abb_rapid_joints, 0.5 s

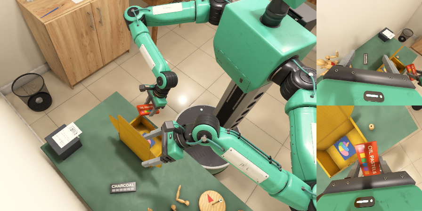R joints 78 29 -96 117 -126 87 97, 526 -71 129, 35 -5 -93, -12 -99 0, 56. L joints 80 51 -67 112 60 -66 -152, 678 191 372, 70 -31 -65, -50 -85 -14, 87. Torso joints 683. Base. Camera 810 404 1034, -31 -44 -84, -87 48 7
T_ROB_R: MoveAbsJ [78.3,29.5,-96.2,116.9,-125.6,86.6,97.1], vmax, fine, tool0;
T_ROB_R: g_MoveTo 55.6;
T_ROB_L: MoveAbsJ [80.1,51.2,-67.0,112.3,60.4,-65.7,-152.2], vmax, fine, tool0;
T_ROB_L: g_MoveTo 86.9;
Set_torso [683.0];
Set_base [0.0,0.0,0.0];

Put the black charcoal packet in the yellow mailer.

T_ROB_R: MoveAbsJ [79.9,19.2,-95.6,102.4,-122.1,77.0,73.4], vmax, fine, tool0;
T_ROB_R: g_MoveTo 52.7;
T_ROB_L: MoveAbsJ [80.2,39.0,-72.2,90.2,68.3,-74.6,-157.8], vmax, fine, tool0;
T_ROB_L: g_MoveTo 78.9;
Set_base [0.1,-0.2,0.0];
